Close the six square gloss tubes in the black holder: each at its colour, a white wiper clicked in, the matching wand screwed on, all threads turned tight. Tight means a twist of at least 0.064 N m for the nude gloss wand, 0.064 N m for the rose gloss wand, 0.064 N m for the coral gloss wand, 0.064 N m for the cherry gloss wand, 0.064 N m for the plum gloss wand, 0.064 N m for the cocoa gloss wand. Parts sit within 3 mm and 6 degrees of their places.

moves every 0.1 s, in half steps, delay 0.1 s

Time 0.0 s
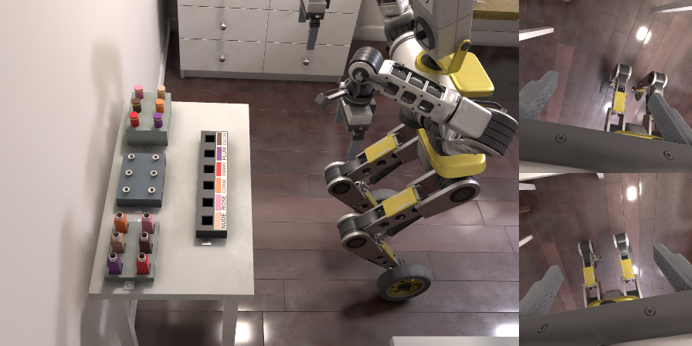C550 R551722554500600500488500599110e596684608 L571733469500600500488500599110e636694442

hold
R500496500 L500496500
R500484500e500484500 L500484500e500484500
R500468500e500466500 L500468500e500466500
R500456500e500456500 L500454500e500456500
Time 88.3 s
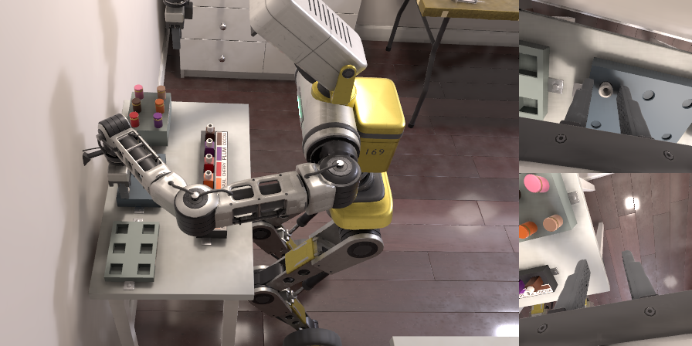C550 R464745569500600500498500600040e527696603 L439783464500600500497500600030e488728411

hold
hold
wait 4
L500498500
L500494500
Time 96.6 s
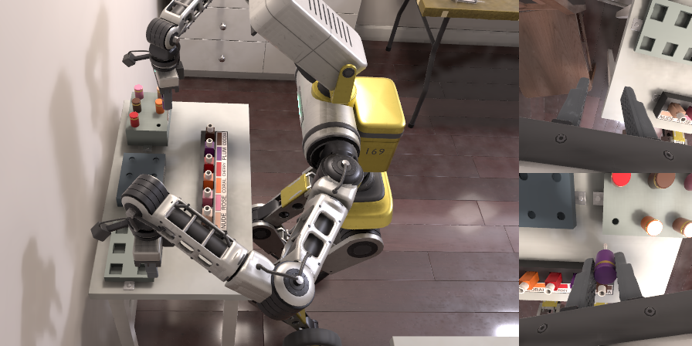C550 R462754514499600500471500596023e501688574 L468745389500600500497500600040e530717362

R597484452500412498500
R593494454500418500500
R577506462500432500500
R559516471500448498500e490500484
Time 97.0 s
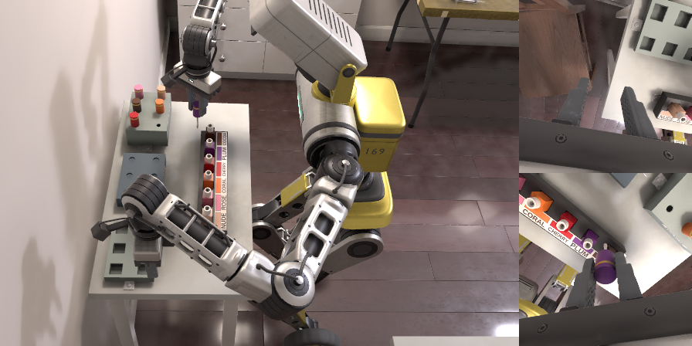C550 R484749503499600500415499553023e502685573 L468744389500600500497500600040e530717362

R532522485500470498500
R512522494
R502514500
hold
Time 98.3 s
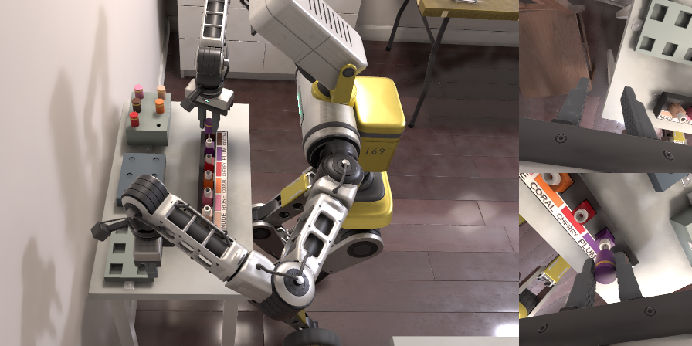C550 R490762500500600500407500536023e498689570 L468744389500600500497500600040e530717362

R500550500
R500536500
R500524500500508500500
R500512500500548500500
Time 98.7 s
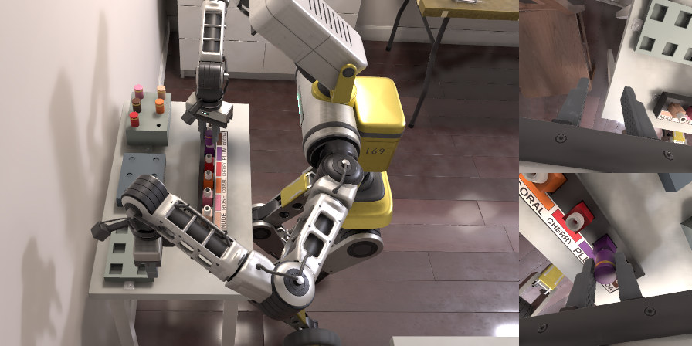C550 R490771500500600500407500536023e495693569 L468744389500600500497500600040e530717362

R500504500500592500500e504484492
R498504500500614500500
R498504500500618500500e508476488
R500504500500620500500
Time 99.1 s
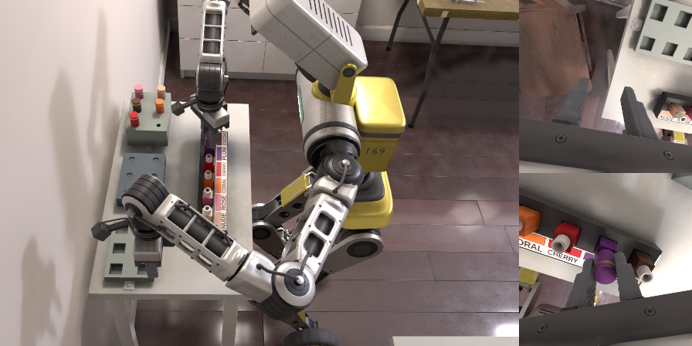C550 R490772500500600500449500586023e496691567 L469744389500600500497500600040e530717362

R500504500500620500500
R498504500500618500500e510474486
R498504500500618500500
R500504500500620502500
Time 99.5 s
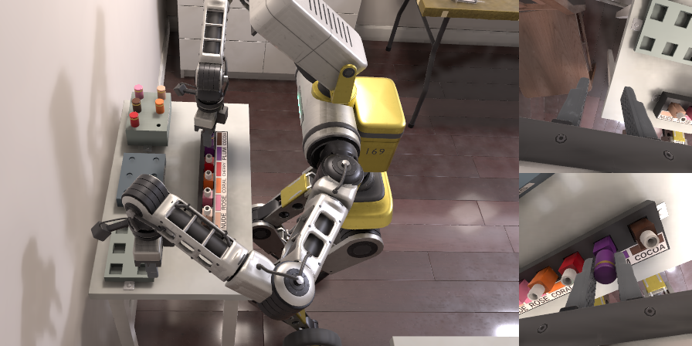C550 R490772500500600500533500594023e498686565 L469744389500600500497500600040e530717362

R500504500500620502500e512468480
R498504500500618500500
R498504500500620500500e517468474
R500504500500620500500
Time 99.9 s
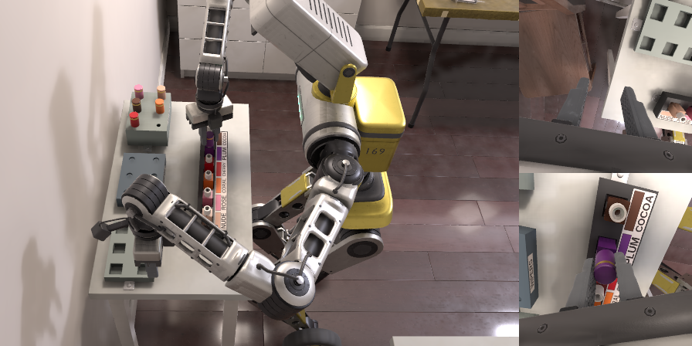C550 R490772500500600500589500545023e500679561 L469744389500600500497500600040e530717362

R500504500500618502500e521464468
R500504500500618500500
R500504500500620500500
R498504500500620500500e517476472
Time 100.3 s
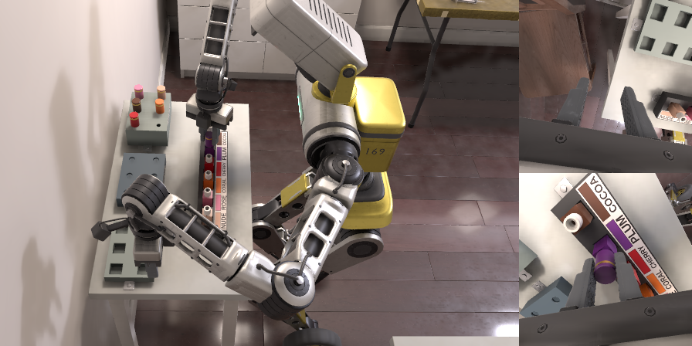C550 R490772500500600500587500450023e504672555 L469744389500600500497500600040e530717362

R500504500500620500500e510486482
R500504500500620500500e508488482
R500504500500618500500
R500504500500618500500e515482472
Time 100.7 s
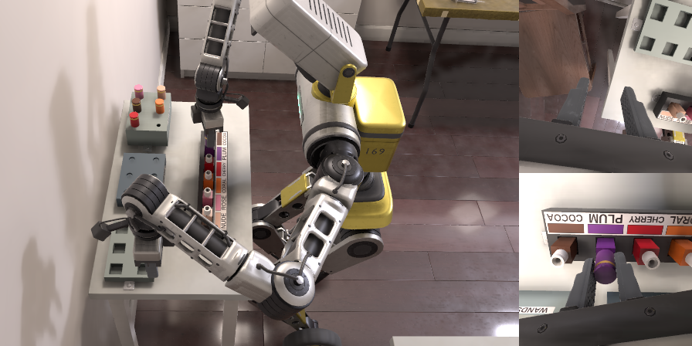C550 R490772500500600500527500404023e507668550 L469744389500600500497500600040e530717362

R500504500500620500500e506492484
R500504500500620500500e502498494
R500504500500618500500e500500496
R500504500500618500500
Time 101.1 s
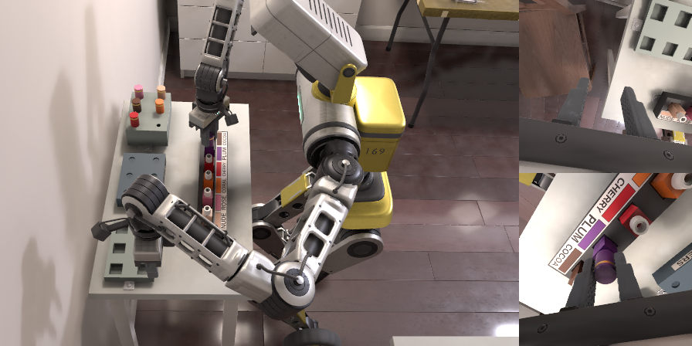C550 R490772500500600500444500417023e510666547 L469745389500600500497500600040e530717362

R500504500500612500500e519482464
R500504500500572500500
hold
hold
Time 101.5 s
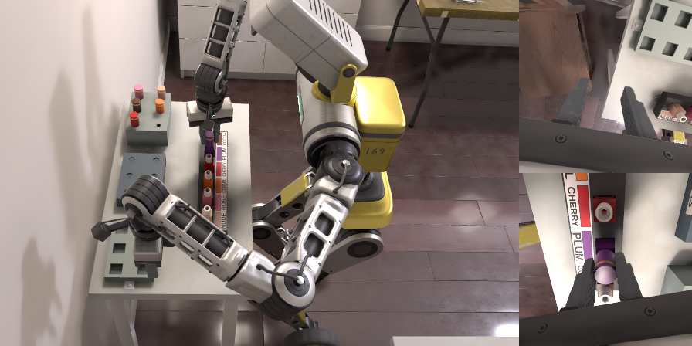C550 R490773500500600500403500478023e512663542 L469744389500600500497500600040e530717362

hold
R500500500
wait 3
R500502500500452500510
R500504500500402500508
R498504500500380500500
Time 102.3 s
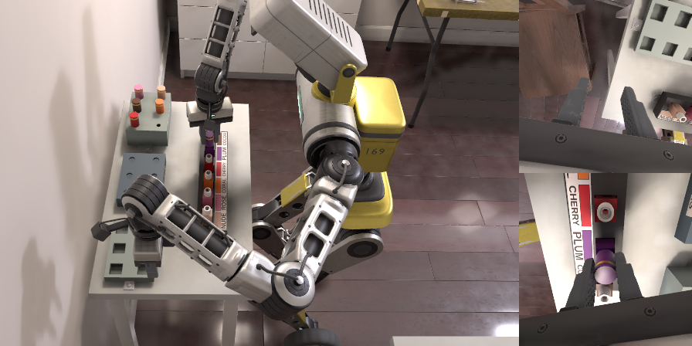C550 R490773500500600500406500465026e512664544 L469744389500600500497500600040e530717362

R498502500500378500500
R500500500500380500500
R500500500500380500500
R500500500500380500500
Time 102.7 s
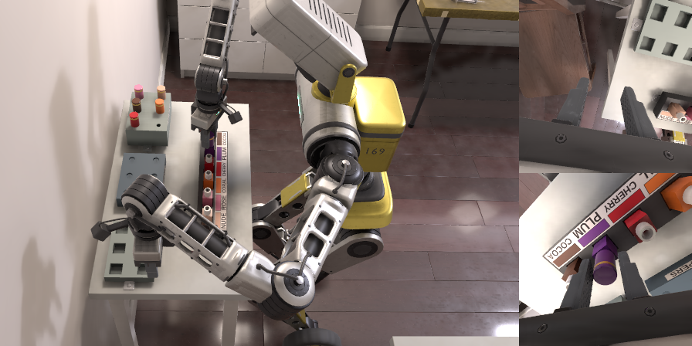C550 R490773500500600500459500409031e505671553 L468744389500600500497500600040e530717362

R500500500500380500500
R500500500500380500500e483530524
R500500500500380500500
R500500500500380500500
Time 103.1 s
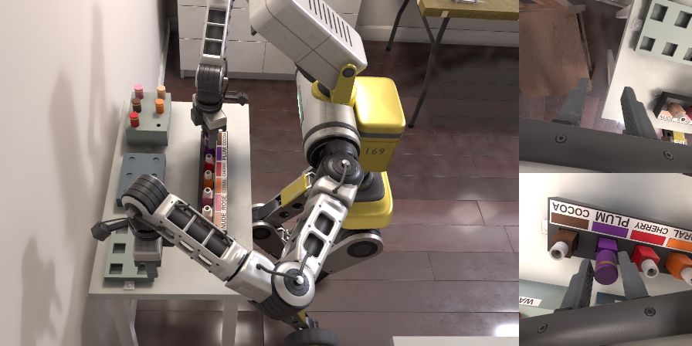C550 R490773501500600500545500411031e500679560 L468744389500600500497500600040e530717362

R500502500500380500500e488530520
R500502500500380500500
R500500498500380500500e490526514
R500500500500380500500
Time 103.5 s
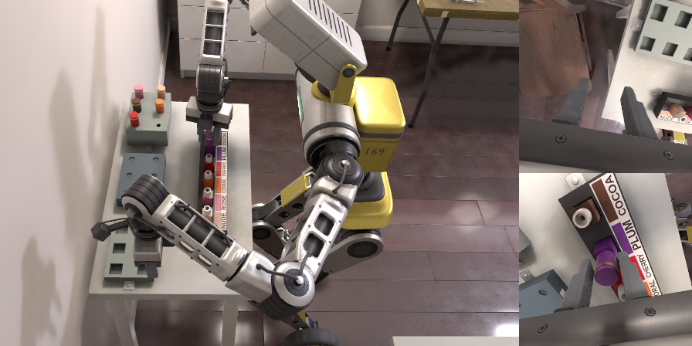C550 R490773501500600500598500479031e498686564 L468745389500600500497500600040e530717362

R500500500500380500500e492522512
R500500500500380498500
R500500500500396500489
R500500500500478500500
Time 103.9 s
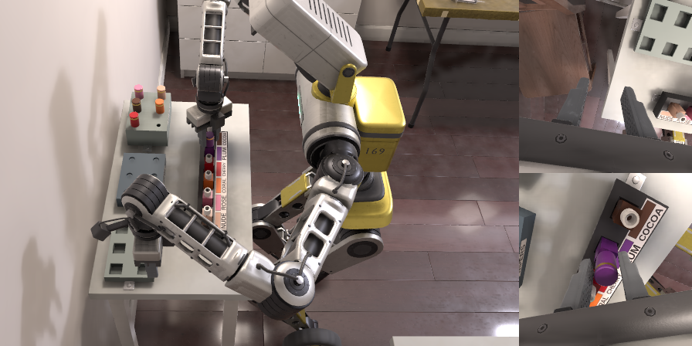C550 R490773500500600500570500572031e496691567 L468744389500600500497500600040e530717362

R500500500500568500500e506482490
R500500500500612500500
R500500498500620500496
R500500498500620500500e508474486
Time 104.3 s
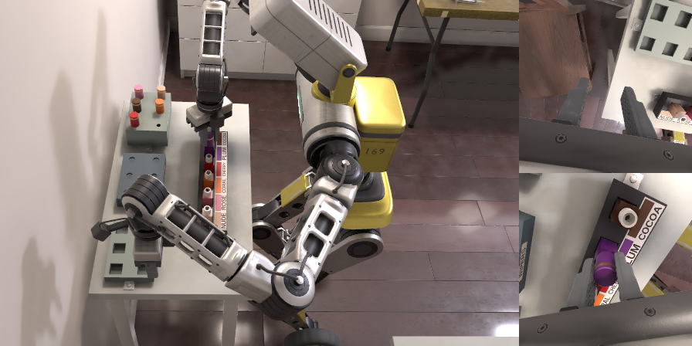C550 R490773501500600500586500551023e496689566 L469745389500600500497500600040e530717362

R500500500500622500500
R500500500500622500500e512470484
R500500500498620502500
R500500498500620502500
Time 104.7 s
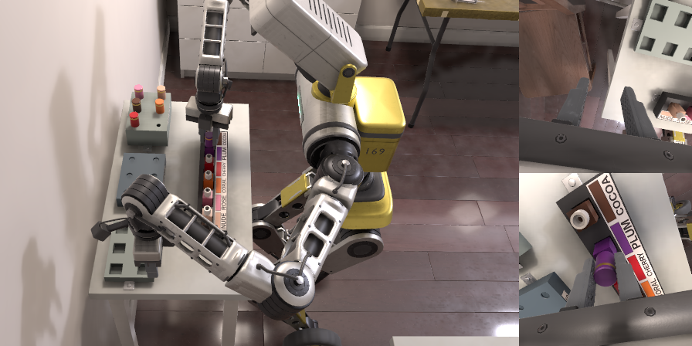C550 R490773501501600500593500464023e498684563 L468744389500600500497500600040e530717362

R498500498500620502500e515468476
R498500498500620500500
R498500500500620502500
R498500500500622502500e523462467
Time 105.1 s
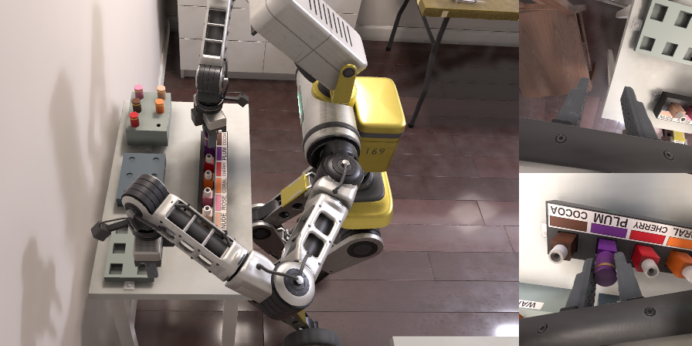C550 R490773500501600500531500405023e501677559 L469744389500600500497500600040e530717362

R498500500500622502500
R498500500500620502500
R498500500500620502500
R498500502500620502500
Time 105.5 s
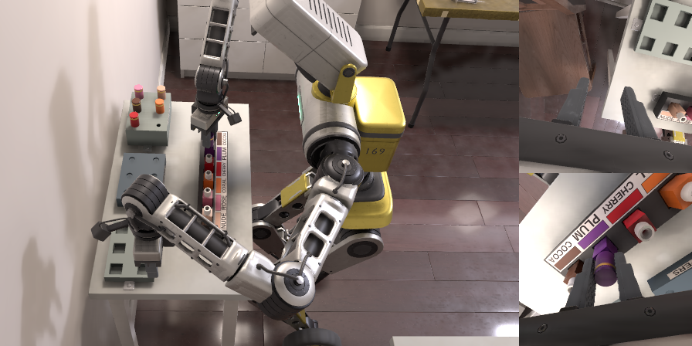C550 R490773500501600500445500417023e506670551 L469744389500600500497500600040e530717362

R498500502502604502510
R498500500502522500508
R500502500500432500500
R500502502500388500500
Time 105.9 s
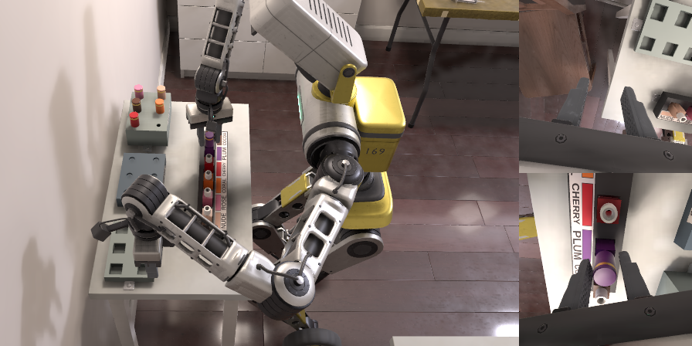C550 R490773500500600500407500462032e510665545 L469745389500600500497500600040e530717362

R500500502500378500500
R500500500500378500500
R500500500500380500500
R500500500500380500500e481530528
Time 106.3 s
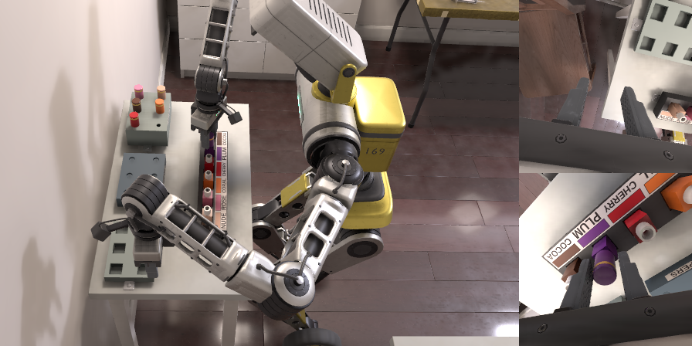C550 R490774500500600500469500405031e504673554 L468744389500600500497500600040e530717362

R500500500500380500500
R500500500500380500500
R500500500500380500500
R500500500500380500500e488528520
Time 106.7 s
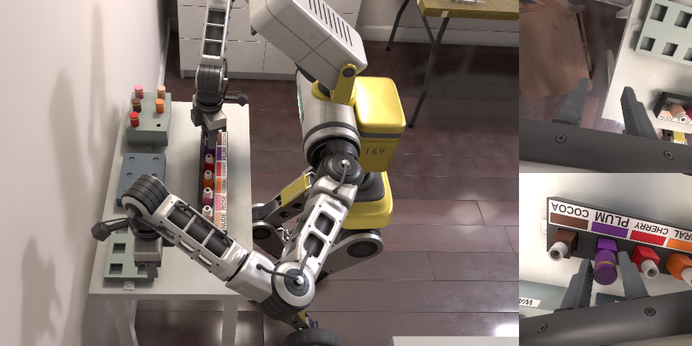C550 R490773500500600500555500416031e500680560 L468744389500600500497500600040e530717362

R502502500500380500500
R502502500500380500500
R500500500500380500500e492524514
R500500500500380500500
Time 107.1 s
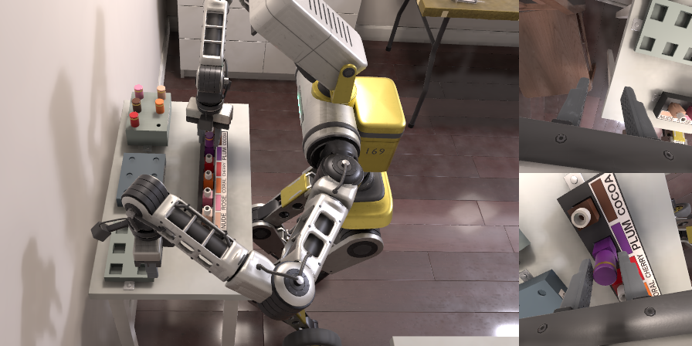C550 R490774500500600500600500490031e497686564 L469745389500600500497500600040e530717362

R500500500500380500500
R500500500500380500500e492522510
R500500500500396500489
R500500500500478500500
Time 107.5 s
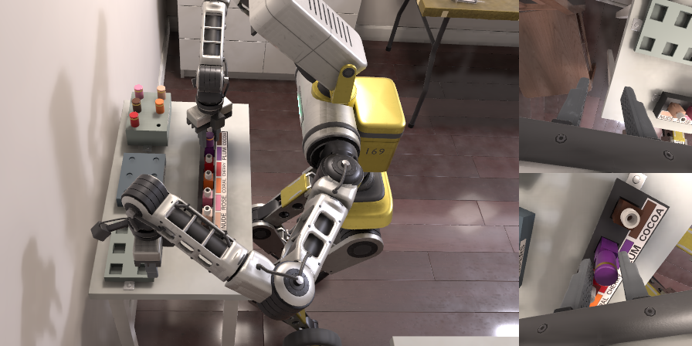C550 R490774500500600500570500571031e495691567 L468744389500600500497500600040e530717362

R498500500500568500500e504486492
R500500500500612500500
R500500500500620500495e508474486
R500500500500620500500
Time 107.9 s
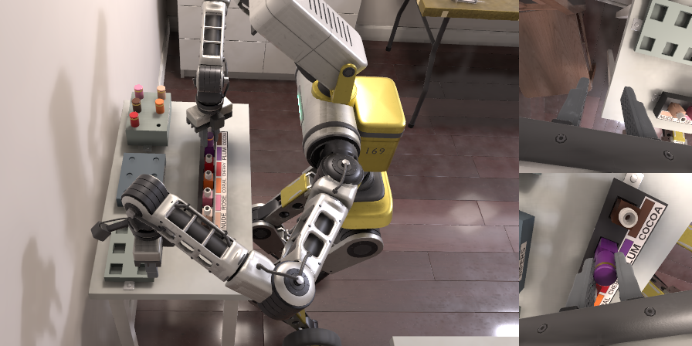C550 R490774500500600500586500551023e496690566 L469745389500600500497500600040e530717362

R500500500500622500500
R500500500500622500500e512472484
R500500500500620500500
R498500500500620500500
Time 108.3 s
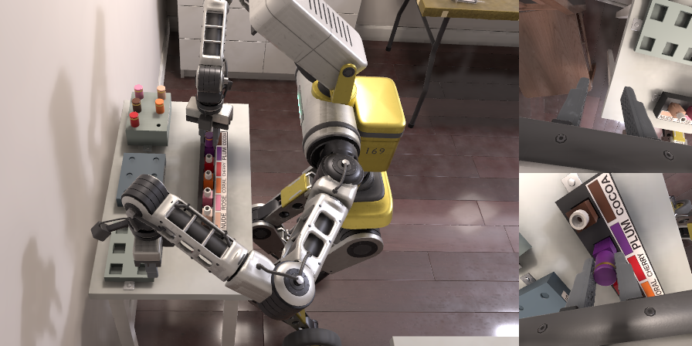C550 R490774501500600500597500475023e498684563 L468745389500600500497500600040e530717362

R498500500500620502500e515466476
R498500500500620502500
R500500498500620502500
R498500498500622502500e521464468
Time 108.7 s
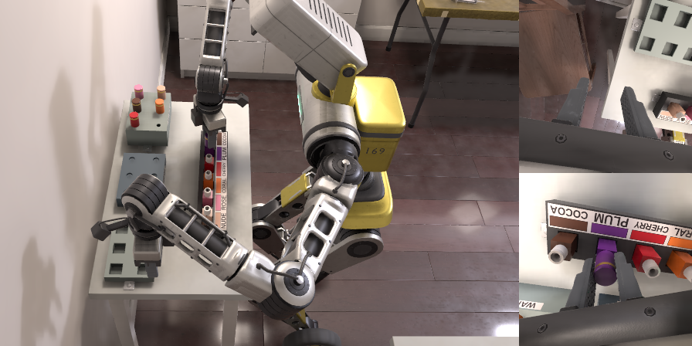C550 R490774501500600500531500405023e501678559 L469744389500600500497500600040e530717362

R498500500500622502500
R498500500500620500500
R498500500500620500500
R498500500500620502500
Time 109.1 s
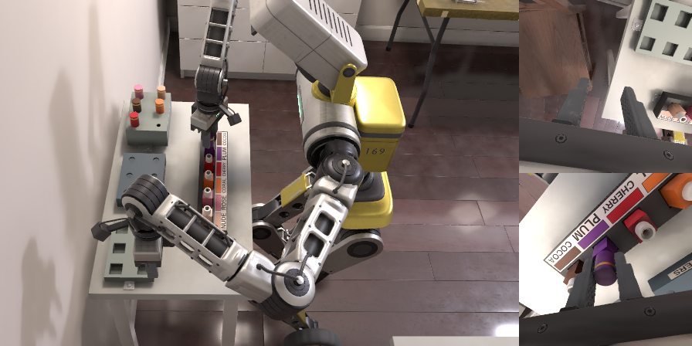C550 R490774500501600500445500417023e505671552 L469744389500600500497500600040e530717362

R498500500502612502500
R500500498500572500506
R498500500500528500505
hold
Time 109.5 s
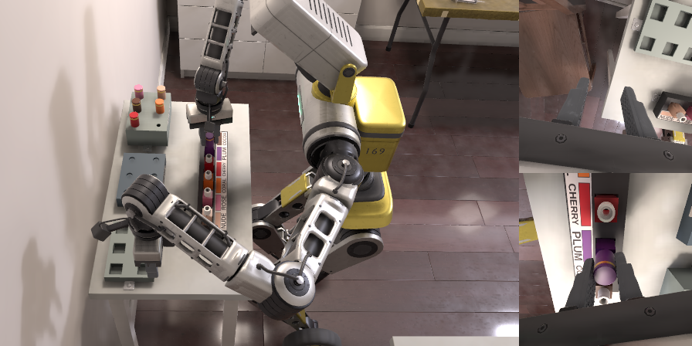C550 R490774501501600501403501475024e510665544 L469744389500600500497500600040e530717362

R498500498500502502500
hold
hold
R500500498498500500517
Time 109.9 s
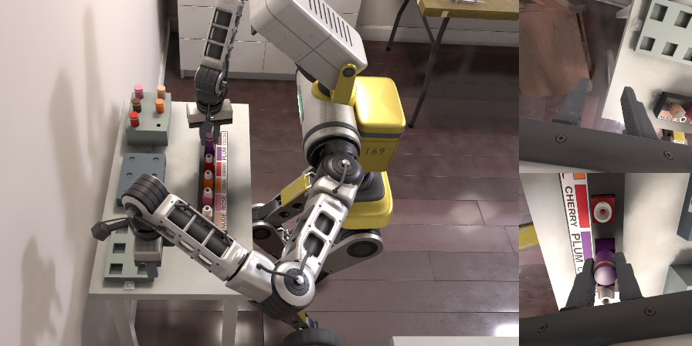C550 R490774501500600501402500478023e510665544 L469744389500600500497500600040e530717362

hold
R500500500
hold
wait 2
R500484500500464500500
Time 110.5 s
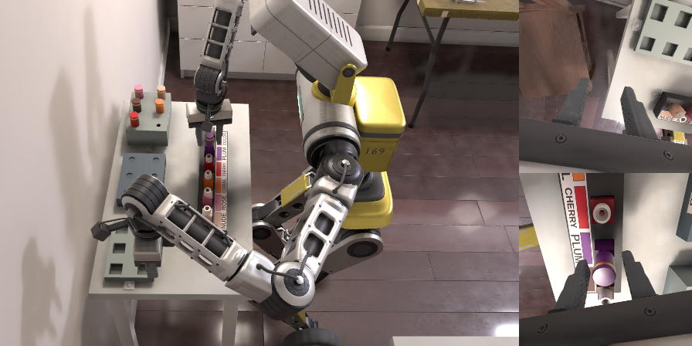C550 R490774500500600500402500478040e510665544 L468744389500600500497500600040e530717362

R500470502500426500500
R492464508500404500500
R482466516500394500500
R473472521500388500500
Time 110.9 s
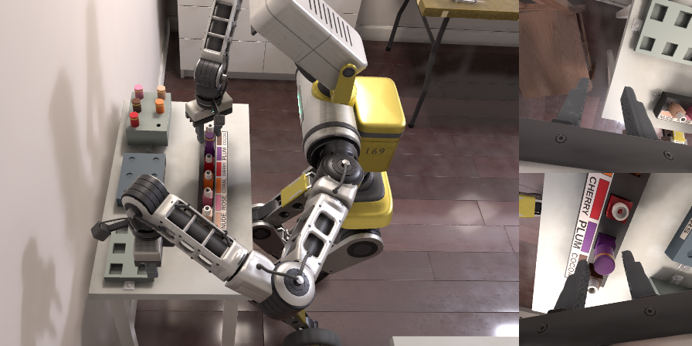C550 R489769501500600500422500438040e509667553 L469744389500600500497500600040e530717362

R469478527500388500500e489534558
R467484529500388500500
R465488529500388502500
R465490529500386500500
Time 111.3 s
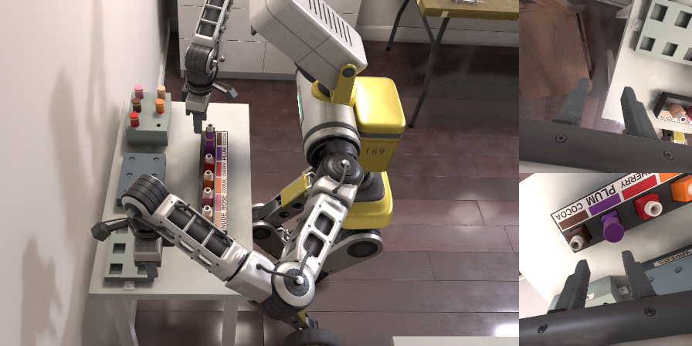C550 R483763507500600500493500400040e506675566 L469745389500600500497500600040e530717362

R465492529500386500500e491536538
R465494529500388500500e495532532
R465496531500388500500e495534530
R465496531500386500500e495534528
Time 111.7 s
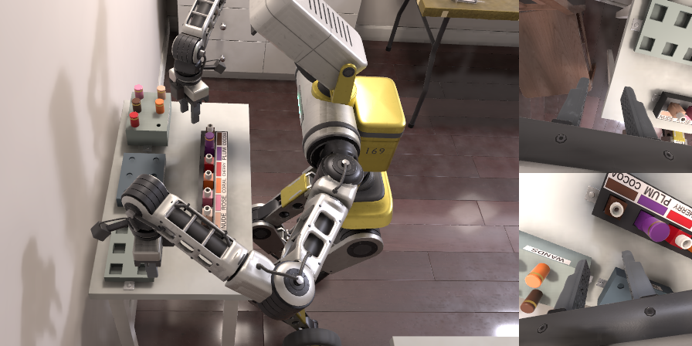C550 R476762513500600500570500428040e504683575 L468744389500600500497500600040e530717362

R465498531500386502500e495532524
R465500529500388502500e497530522
R463502529500388500500e496530518
R463502531500386500500e496530516
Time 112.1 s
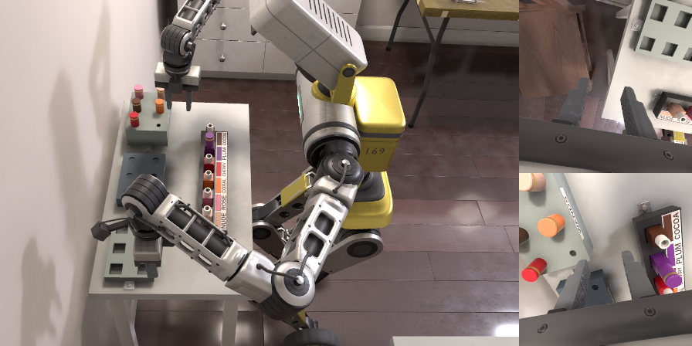C550 R468761520500600500600500504040e504690581 L469744389500600500497500600040e530717362

R465504531500386500500e496528514
R465508529500388500500e496526512
R465512529500388500500e496526510
R467516527500388502500e496526508
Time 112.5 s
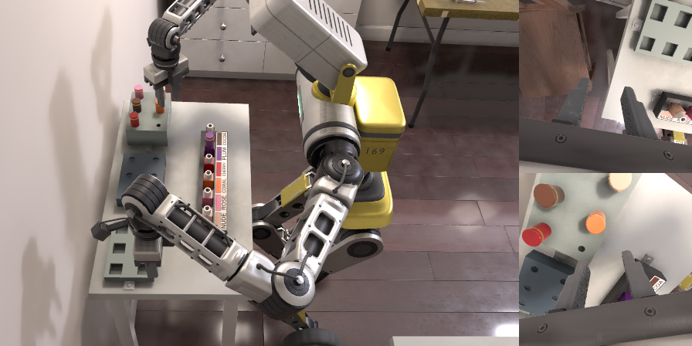C550 R460762526500600500564500577040e503696584 L469744389500600500497500600040e530717362

R471524527502394502500e494528506
R480540518502432500500e494524504
R488554510500474500500
R496546504
